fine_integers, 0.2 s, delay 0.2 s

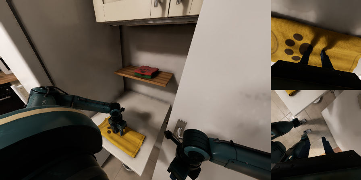R 306 19 983, 0 1 -100, 98 -18 0, 40. L 314 382 880, 1 -1 -100, 14 -99 1, 34. Base. Head 40 32. Camera 98 57 1450, 65 54 -53, 64 -77 0
30576,1887,98273,-24118,-20013,-69,4046,31369,38156,87968,31269,2248,101,3411,0,0,0,6965,5594

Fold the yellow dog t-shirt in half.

30587,1887,98292,-24117,-20014,-68,4046,31383,38163,87422,31268,2250,100,3411,0,-11,-4,6962,5595
